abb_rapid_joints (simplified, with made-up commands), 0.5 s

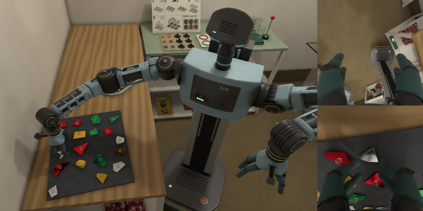R joints 61 61 -58 47 -101 88 -49, 484 -568 43, -4 6 -100, -85 -53 0, 40, tips 19 -28 131, 19 28 131, -19 28 131, -19 -28 131. L joints -22 130 37 114 -53 83 -48, 405 245 285, 0 0 -100, 0 -100 0, 112, tips 19 66 131, 19 -66 131, -19 -66 131, -19 66 131. Torso joints 672. Base. Camera 919 79 995, -66 -27 -70, -41 91 4
T_ROB_R: MoveAbsJ [60.5,61.4,-58.0,47.3,-101.1,87.8,-49.4], v10, fine, tool0;
T_ROB_R: g_MoveTo 40.1;
T_ROB_R: Set_thumb [18.6,-28.5,130.6];
T_ROB_R: Set_index [18.6,27.8,130.6];
T_ROB_R: Set_middle [-18.6,28.0,131.0];
T_ROB_R: Set_ring [-18.6,-27.9,131.0];
T_ROB_L: MoveAbsJ [-22.3,130.3,37.4,113.9,-52.9,82.7,-47.7], v10, fine, tool0;
T_ROB_L: g_MoveTo 111.7;
T_ROB_L: Set_thumb [18.6,66.1,131.0];
T_ROB_L: Set_index [18.6,-66.1,131.0];
T_ROB_L: Set_middle [-18.6,-66.1,131.0];
T_ROB_L: Set_ring [-18.6,66.1,131.0];
Set_torso [672.0];
Set_base [0.0,0.0,0.0];

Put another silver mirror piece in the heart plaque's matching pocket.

T_ROB_R: MoveAbsJ [59.8,59.4,-58.3,43.7,-101.3,85.9,-51.1], v40, fine, tool0;
T_ROB_R: g_MoveTo 14.5;
T_ROB_R: Set_thumb [18.6,-14.7,130.6];
T_ROB_R: Set_index [18.6,14.0,129.7];
T_ROB_R: Set_middle [-18.6,13.2,129.6];
T_ROB_R: Set_ring [-18.6,-13.2,129.6];
T_ROB_L: MoveAbsJ [-22.3,130.4,37.4,113.9,-52.9,82.7,-47.7], v10, fine, tool0;
Set_base [-0.1,0.0,0.0];
